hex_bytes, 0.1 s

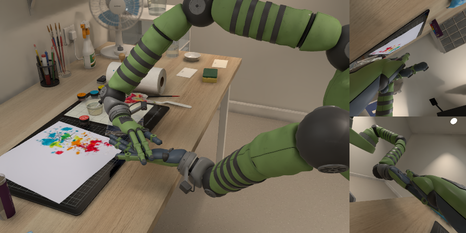R -92 602 771, 24 81 -53, 27 -58 -77, 27, tips 62 122 84, 27 157 119, 4 171 123. L -91 452 758, -52 -83 21, 73 -55 -41, 27, tips 63 -122 84, 25 -158 117, 5 -170 123. Camera 646, 0 50 87, 100 -1 0

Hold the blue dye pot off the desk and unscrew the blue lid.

8058038097FF792897CA18008008007FF8097F380680C7F8800800800800800800C037F380080D8008008008017F47F4
